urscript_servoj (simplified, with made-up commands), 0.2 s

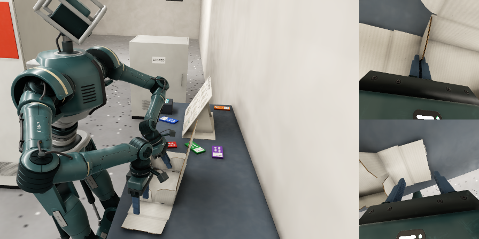R joints 63 58 -84 116 -110 82 -118, 381 -242 102, 0 -1 -100, -6 -100 1, 72. L joints 62 36 -106 116 -157 74 -82, 402 112 33, 49 -1 -87, 0 -100 1, 3. Torso joints 445. Base. Camera 627 -982 753, -15 90 -40, 98 18 4
right: servoj([1.1030, 1.0196, -1.4592, 2.0274, -1.9201, 1.4277, -2.0579])
right: rq_move(88)
left: servoj([1.0795, 0.6345, -1.8503, 2.0298, -2.7434, 1.2973, -1.4385])
left: rq_move(249)
set_torso([0.445])
set_base([0.000, 0.000, 0.0000])

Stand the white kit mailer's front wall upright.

right: servoj([1.1036, 1.0294, -1.4652, 2.0220, -1.9205, 1.4203, -2.1324])
left: servoj([1.0785, 0.6357, -1.8500, 2.0281, -2.7426, 1.2922, -1.4384])
left: rq_move(254)
